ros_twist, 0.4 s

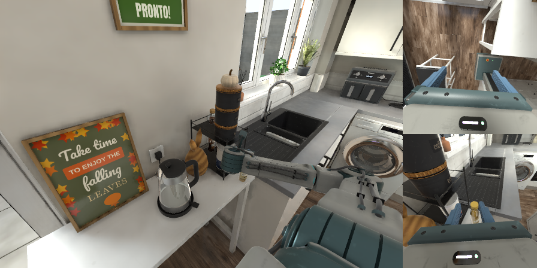R 440 -602 1144, 35 -84 -41, -92 -39 1, 42. L 451 378 1249, 0 0 -100, 0 -100 0, 110. Camera 120 -61 1599, 63 -58 -52, -68 -74 0

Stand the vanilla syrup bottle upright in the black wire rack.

right_twist: {linear: {x: 0.007, y: -0.092, z: -0.083}, angular: {x: 0.02, y: -0.02, z: -0.14}}
right_gripper: {position: 0.062}
left_twist: {linear: {x: 0.000, y: -0.001, z: 0.000}, angular: {x: 0.00, y: 0.00, z: 0.00}}
left_gripper: {position: 0.110}
